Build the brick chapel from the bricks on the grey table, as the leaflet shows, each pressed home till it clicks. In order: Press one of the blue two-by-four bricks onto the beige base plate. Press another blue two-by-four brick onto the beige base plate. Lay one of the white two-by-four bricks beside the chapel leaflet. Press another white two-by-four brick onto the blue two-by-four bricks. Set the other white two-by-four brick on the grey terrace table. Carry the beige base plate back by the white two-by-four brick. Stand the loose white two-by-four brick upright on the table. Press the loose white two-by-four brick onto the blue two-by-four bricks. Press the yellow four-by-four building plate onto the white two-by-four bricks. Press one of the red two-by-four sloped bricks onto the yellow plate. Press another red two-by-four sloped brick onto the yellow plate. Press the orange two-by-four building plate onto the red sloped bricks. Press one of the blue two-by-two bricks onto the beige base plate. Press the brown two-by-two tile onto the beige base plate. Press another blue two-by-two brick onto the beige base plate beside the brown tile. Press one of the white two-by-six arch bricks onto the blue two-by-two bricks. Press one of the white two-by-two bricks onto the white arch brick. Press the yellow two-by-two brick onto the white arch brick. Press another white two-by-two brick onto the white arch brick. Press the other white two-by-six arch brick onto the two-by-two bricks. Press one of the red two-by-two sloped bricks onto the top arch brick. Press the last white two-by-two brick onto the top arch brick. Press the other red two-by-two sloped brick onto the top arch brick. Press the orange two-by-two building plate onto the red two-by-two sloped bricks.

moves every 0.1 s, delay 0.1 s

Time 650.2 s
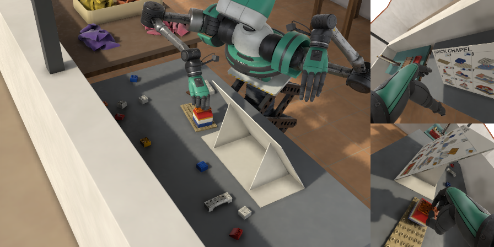C539 R521777616500600500534500406004t518533606i518560607m506543573r490540566l479539559e467719709 L605715561500600501531499595096t515512623i521394624m504394625r487393622l472396602e669727597

R500503501r500500501l500500501
R500506501l500500501
R500510500
R500514500
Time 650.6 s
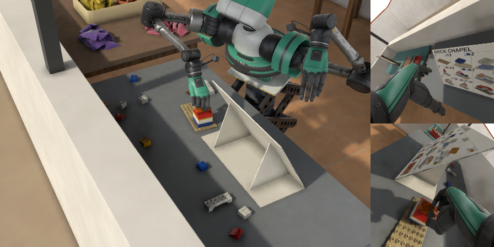C539 R521777616500600500534500406006t518531606i518562608m506543574r490540566l479539560e467719709 L605715561500600501531499595096t515512623i521394624m504394625r487393622l472396602e669727597

R500517501i499502501
R499518501
R499518501
Rt499499502i499503503
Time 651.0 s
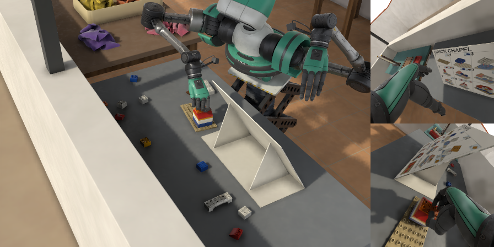C539 R521779616500600499534499406005t518532604i518561605m506543574r490540566l478539560e466720709 L605715561500600501531499595096t515512623i521394624m504394625r487393622l472396602e669728597

Rt500503501i500498502m500500498r500500498l501500499
Rt500507499i500494500m500500497r500500497l501500497
R500514501t501510498i501492499
R500509501501500500500m500500497r500500497
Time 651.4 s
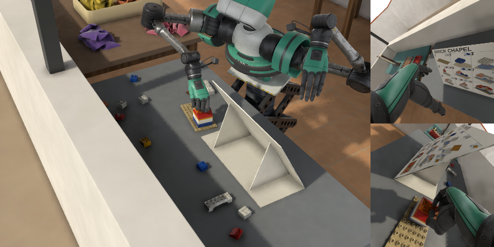C539 R521780616500600499534499406002t519535602i519559603m506543572r490540564l479539558e466721709 L605715561500600501531499595096t515512623i521394624m504394625r487393622l472396602e669728597

R500504501500500500500t500506500i501496501m500500497r500500497l501500498
R500502501t499499503i500499503m500500497l501501498
R500500502t499495504i499502504m500500497r500500497l500500498
R500500502t499494503i499504504m500500497l500500498
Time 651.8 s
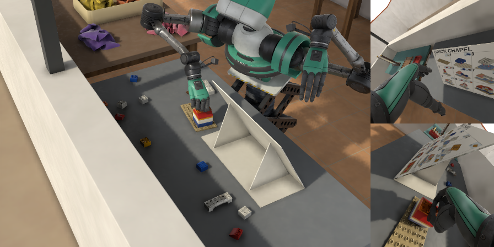C539 R521780615501600499533499406000t519542602i520555603m506543568r490540561l479540555e466721709 L605715560501600501531499595096t515512623i521394624m504394625r487393622l472396602e669728597

R500500501t499494504l500500498
Rt499494502i499505502m500500501r500501500l501500500
Rt499492503i499506501m500500505r500501504l501499502
Rt499491502i499507501m500500506r500500504l500499505
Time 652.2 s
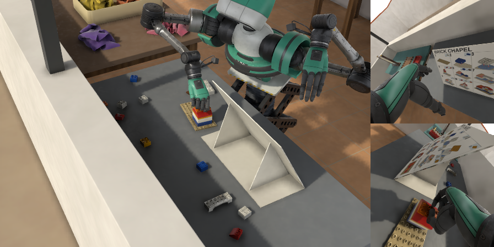C539 R521779616500600499534499406000t518536605i519560607m506543567r490540560l479540554e466721709 L605715561500600501531499595096t515512623i521394624m504394625r487393622l472396602e670727597

Rt499491502m500501506r500499503
Rt499493502m500500502r500500502
Rt499494501m500500502r500500502l500500502
hold
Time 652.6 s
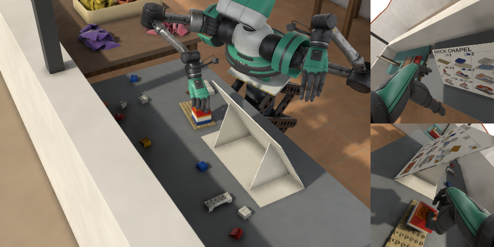C539 R521779616500600499534499406011t517529606i518566608m506543573r490540564l479539558e466720709 L605715561500600501531499595096t515512623i521394624m504394625r487393622l472396602e669727597

Rt500496501r500500502
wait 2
R500501501
R500499501
R500491500
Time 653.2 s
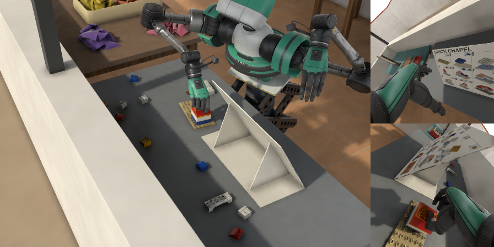C539 R521779616500600499534499406013t517526606i518566608m506543574r490540566l478539560e466720709 L605715561500600501531499595096t515512623i521394624m504394625r487393622l472396602e669727597

R500484500t500499501
R500486500499500500500t500502500
hold
hold
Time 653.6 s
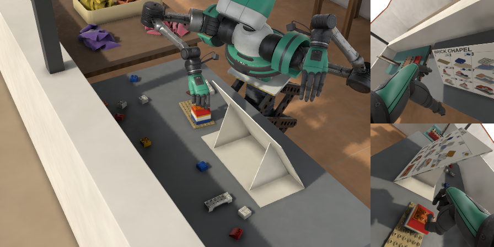C539 R521774616500600499534499406015t517525607i518566608m506543574r490540566l478539560e466719710 L605715561500600501531499595096t515512623i521394624m504394625r487393622l472396602e669727597

hold
R500497500t500501500
R500493500
R500491500
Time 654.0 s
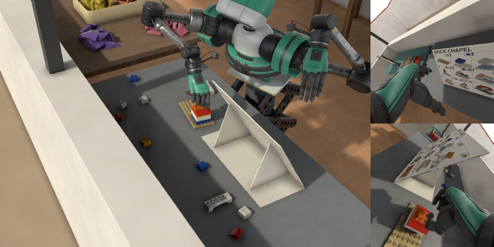C539 R521773616500600498534498406013t517527607i518566608m506543574r490540566l478539560e466719710 L605715561500600501531499595096t515512623i521394624m504394625r487393622l472396602e669727597

R500493500
hold
hold
hold
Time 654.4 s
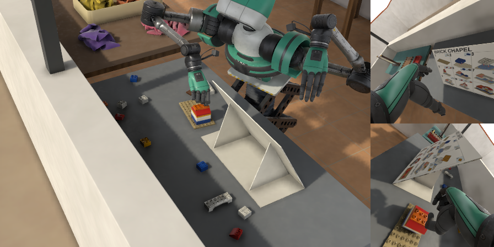C539 R521770616500600498534498406012t517527607i518566608m506543574r490540566l478539560e467718710 L605715561500600501531499595096t515512623i521394624m504394625r487393622l472396602e669727597

Rt500500501i499502502
Rt501494509i498509511
Rt502480516i497524517
Rt501469516i498532514
Rt498468508i500526506
Ri501516499
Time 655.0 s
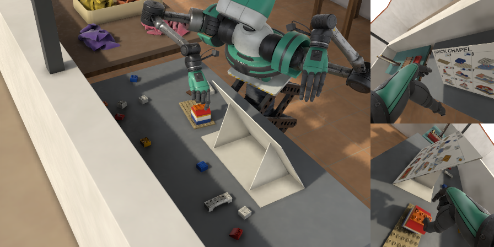C539 R521770616500600498534498406042t519510622i514590625m506543574r490540566l478539560e467718710 L605715561500600501531499595096t515512623i521394624m504394625r487393622l472396602e669727597

Rt497490498
hold
hold
R491497506500504500500e500496509
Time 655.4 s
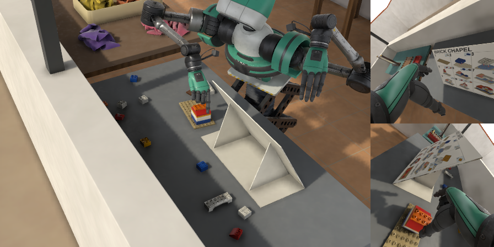C539 R521770616500600498534498406070t516489623i515605624m506543574r490540566l478539560e467718710 L605715561500600501531499595096t515512623i521394624m504394625r487393622l472396602e669727597

R481494512500509500500t500499500e498495521
R468493520500516500500e497497534
R459496527500522500500e497503543
R450498534501528500500e499506551
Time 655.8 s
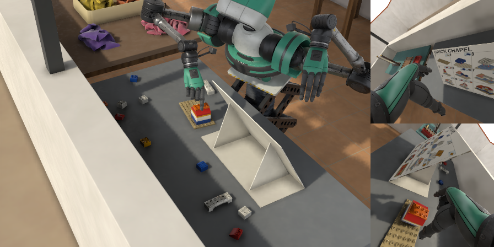C539 R514769620500600498522498403072t515487623i515606624m506543574r490540566l478539560e466717718 L605715560500600501531499595096t515512623i521394624m504394625r487393622l472396602e669728597

R445501538501532500500e502510553
R443502540501534501500e506510551
R444502541501535501500
R446504543501536501500
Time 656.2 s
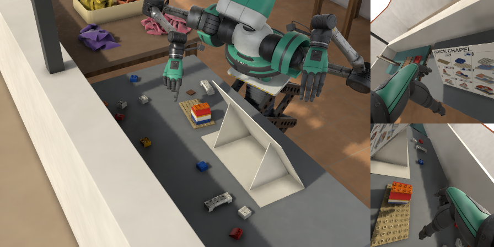C539 R492768634500600498480498402072t515487623i515606624m506543574r490540566l478539560e467720739 L605715561500600501531499595096t515512623i521394624m504394625r487393622l472396602e669728597

R447506545502536501500
R448508547502536501500
R450510548501536500500
R453511551501536500500
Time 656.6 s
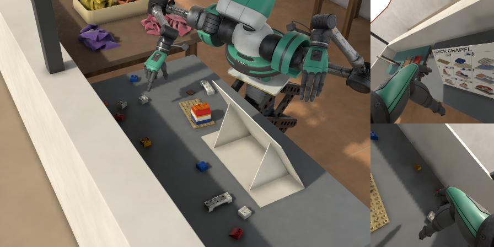C539 R471770653499600499435499424072t515487623i515606624m506543574r490540566l478539560e471728756 L605715561500600501531499595096t515512623i521394624m504394625r487393622l472396602e669728597

R456511554501535500500
R460510557501534501500
R464510559502533501500
R472511557502530500500e522517523
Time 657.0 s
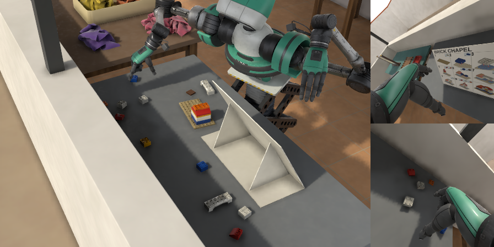C539 R452774674500600499407499464072t515487623i515606624m506543574r490540566l478539560e479736769 L605715561500600501531499595096t515512623i521394624m504394625r487393622l472396602e669728597

R479513551501526500500e521518519
R487516539501519500500
R493518526501513500500t500503501i500498501
R498516514501507500500t500508502i500492502
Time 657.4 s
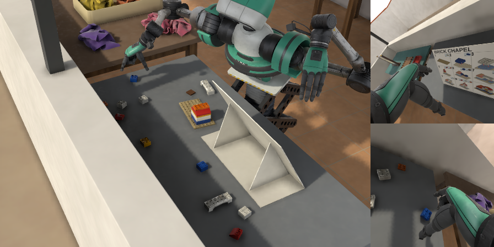C539 R443779695500600500400500500072t515487623i515606624m506543574r490540566l478539560e488743778 L605715561500600501531499595096t515512623i521394624m504394625r487393622l472396602e669727597

R499512505t500511501i500489501
R500507501t500511501i500488501
Rt500511500
Rt500510499i500491499
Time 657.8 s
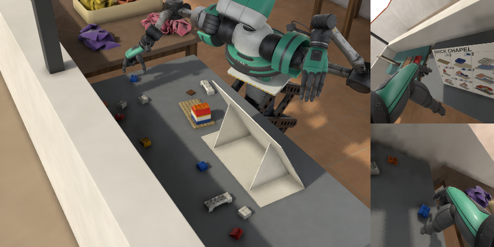C539 R442784698500600500400500506055t516498625i515593626m506543574r490540566l478539560e490744779 L605715561500600501531499595096t515512623i521394624m504394625r487393622l472396602e669728597

Rt500510500i500490500
Rt500511500i500489500
Rt500501500i500498500
R500502500t500506500i500494500m500500499r500500499l500501499
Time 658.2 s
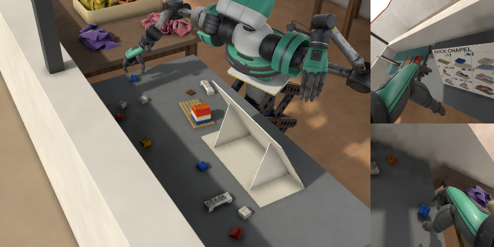C539 R443784698500600500400500506037t515510625i515582626m506543574r490540566l478539560e490744779 L605715561500600501531499595096t515512623i521394624m504394625r487393622l472396602e669728597

R498509500500502500500t500501500i500496500m500501500r500501500l501500500
R496516499500504500500t499503500
R497519499t500503500i500497500m500500501
R498517499t500504500i500496500
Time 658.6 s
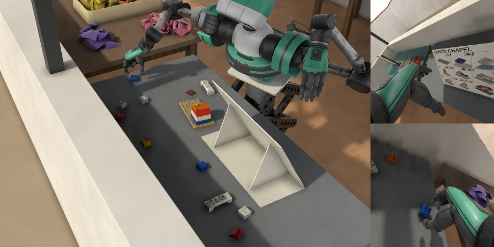C539 R442787698500600501400500509031t515514625i515577626m506544574r490540566l479539559e489743779 L605715561500600501531499595096t515512623i521394624m504394625r487393622l472396602e669728597

R500512500t500504500i500494500
R500507500t500505500i500494500
Rt500505500i500494500
Rt500505500i500494500
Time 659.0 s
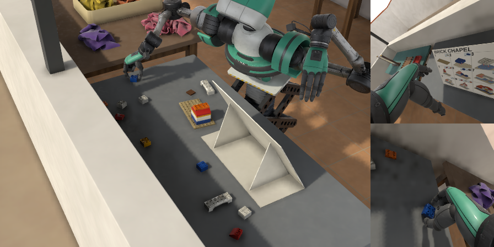C539 R441792698500600500400500509024t515518625i516571626m506543574r490541566l479539560e488743779 L605715561500600501531499595096t515512623i521394624m504394625r487393622l472396602e669728597

Rt500505500i500494500
Rt500505500i500494500
Rt500504499i500495499
Rt500512497i501487496m500500498r500500498l500501498
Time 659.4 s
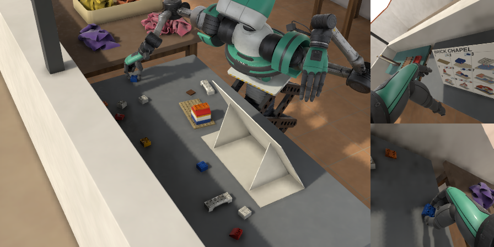C539 R441792698500600500400500509017t515523625i516567626m506543574r490541566l479539560e488743779 L605715561500600501531499595096t515512623i521394624m504394625r487393622l472396602e669728597

Rt501520494i503479492m500500497r500500497l500500497
Rt502524493i504478491m500500497
R501500500t502525493i504477492m500500497r500500497l501500497
R502493498i503478492m500500497r500500497
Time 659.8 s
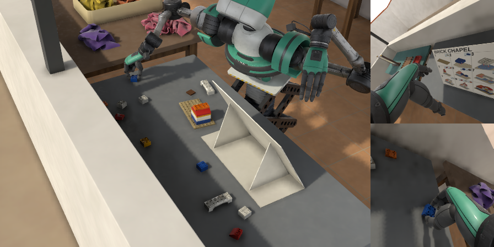C539 R441792698500600500400500509015t515523624i516564625m506544572r490541564l479539557e488743779 L605715561500600501531499595096t515512623i521394624m504394625r487393622l472396602e669728597

R504484494m500500497l501501498
R510477483500498500500t503524493m500500497r499500497l500500498
R517475471500497500500
R524478458500496500500m500500497r500500497l500500498
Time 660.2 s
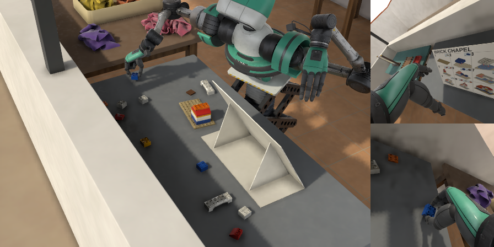C539 R443787695500600500400500509015t514524624i515564625m506544568r490541561l479540555e486742777 L605715561500600501531499595096t515512623i521394624m504394625r487393622l472396602e669728597

R530483450500494500500
R533490446500491500500m500500497r500501498l500501498e467473452
R535494446500488500500e472471450
R537497447500482500500e480474454
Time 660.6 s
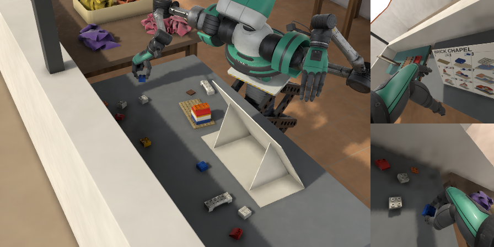C539 R455779675500600500400500500015t515524624i515564625m506544565r490541558l479540552e474733761 L605715561501600501531499595096t515512623i521394624m504394625r487393622l472396602e669728597

R540499449500476499500m500501498r500501499l500501499e486479457
R544500453500474499500
R548500457499477499500
R552500461499483499500r499501499l500501500
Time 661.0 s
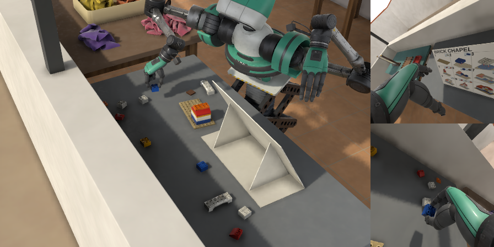C539 R471778655499600501404500471016t515524624i515564625m506544563r490542557l478541551e467723742 L605715561501600501531499595096t515512623i521394624m504394625r487393622l472396602e669727597

R555500465499490499500e499482443
R558501470500497500500
R558503475499502500500
R553507480499505500500
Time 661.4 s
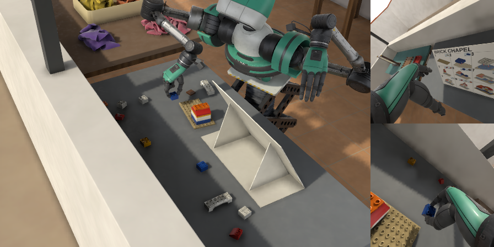C539 R494778640499600501410500456016t515524624i515564625m506545562r490543556l478542551e466716719 L605715561501600501531499595096t515512623i521394624m504394625r487393622l472396602e669727597

R545510486500506500500
R531512491500505500500
R519513495500504499500
R508511498
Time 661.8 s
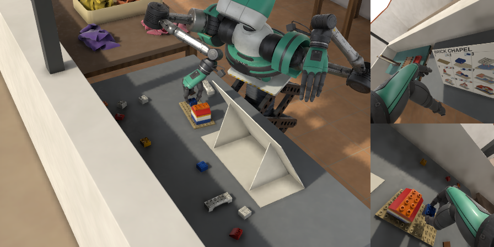C539 R512781634499600500407499462016t515524624i515564625m506545562r489543556l478542551e472715696 L605715560501600501531499595096t515512623i521394624m504394625r487393622l472396602e669727597

R503507500
R501503500
hold
R500501500
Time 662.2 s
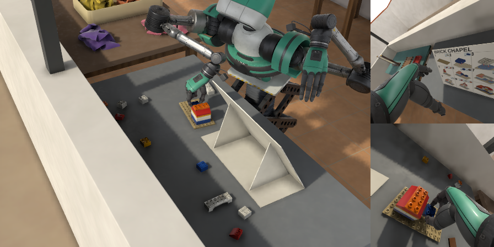C539 R515784633500600500407500464016t515524624i515564625m506545562r489543556l478542551e473716693 L605715561501600501531499595096t515512623i521394624m504394625r487393622l472396602e669728597

hold
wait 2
R501508499500501501500t503526492i504476491
R502515497501501502500
R503515496501501501500
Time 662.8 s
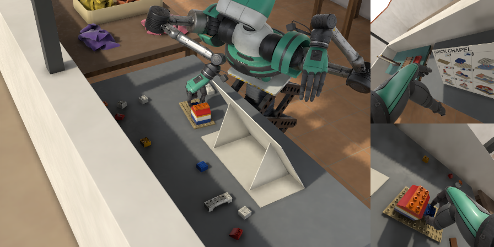C539 R515786633499600501406500465016t515524624i515564625m506545562r489543556l478542551e473716692 L605715561500600501531499595096t515512623i521394624m504394625r487393622l472396602e669728597

R502509496
R501505498
R500504499
R498503499
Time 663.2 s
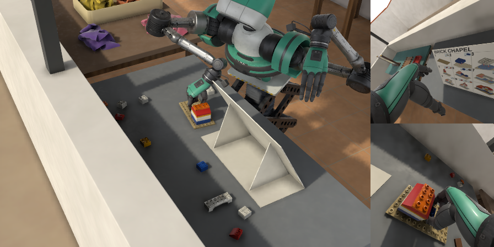C539 R516790631499600501406500466015t515524624i515564625m506545562r489543556l478542551e474718689 L605715561500600501531499595096t515512623i521394624m504394625r487393622l472396602e669728597

R497502499
R498502500
R502502501
R504502502
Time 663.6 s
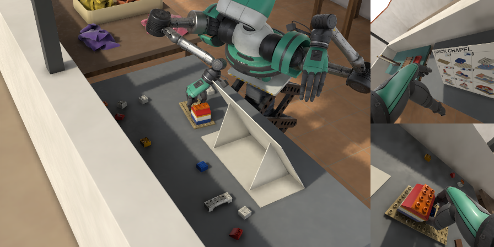C539 R515790631499600501406500466015t515524624i515564625m506545562r489543556l478542551e474719689 L605715561500600501531499595096t515512623i521394624m504394625r487393622l472396602e669728597

R505502502e503498496
R502502501e502498498
R498502500e500498501
R497505500
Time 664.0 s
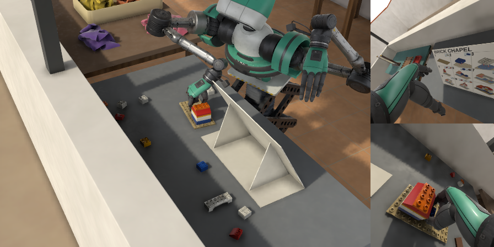C539 R516790631499600501406499466015t515524624i515565625m506545562r489543556l478542551e475718688 L605715561500600501531499595096t515512623i521394624m504394625r487393622l472396602e669728597

R498509500
R499510500
R499511500
hold
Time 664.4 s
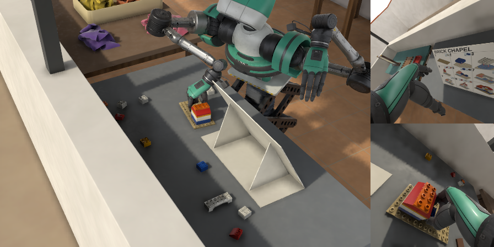C539 R516791631499600501406499465015t515524624i515564625m506545562r489543556l478542551e475718688 L605715561500600501531499595096t515512623i521394624m504394625r487393622l472396602e669728597

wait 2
R499505501500500500500t501513497i502487496
R500502501t500501500i500500501
R500501501t500499500i500501500
Rt500499500i500502500
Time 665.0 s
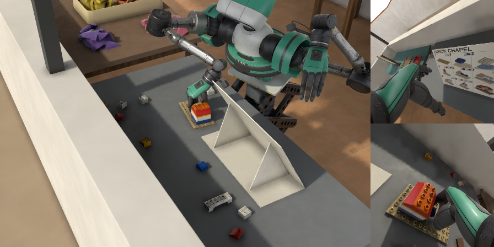C539 R516791631499600500406499466017t515523624i515565625m506545562r489543556l478542551e475718688 L605715561500600501531499595096t515512623i521394624m504394625r487393622l472396602e669728597

R500500501t500498500i500502499
Rt500498500i500502500
R500500500t500495500i500507500m500499504r500500503l501498502
Rt500497500m500498507r500499504l500499503
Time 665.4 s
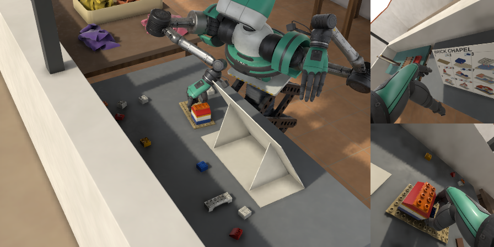C539 R516791632499600501406499466021t515520624i515568625m506545562r489543556l478542551e475718688 L605715561500600501531499595096t515512623i521394624m504394625r487393622l472396602e669727597

Rt501500500m500499509r500498507l501498506
R500500500t500502500l500499504
R500497500m500501505r500501503
R500493500r500500502l500500502
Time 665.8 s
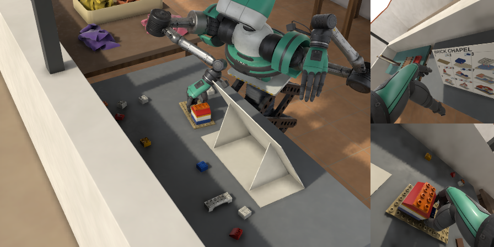C539 R516791632499600501406499466024t515519624i515574625m506543572r490541563l478540556e475718688 L605715561500600501531499595096t515512623i521394624m504394625r487393622l472396602e669727597

R501492500r500500502
R500493500r500499503
Rl501500501
hold
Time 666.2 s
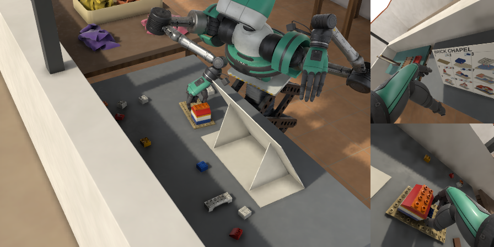C539 R516788631499600501406499466024t515520624i515574625m506544574r490541566l478540558e475717689 L605715561500600501531499595096t515512623i521394624m504394625r487393622l472396602e669727597

Rl501500501
Rl500499501
hold
Rt500497501i500504501
Rt500487502i500515502
Rt500476500i500523500
Rt500473498i500526497
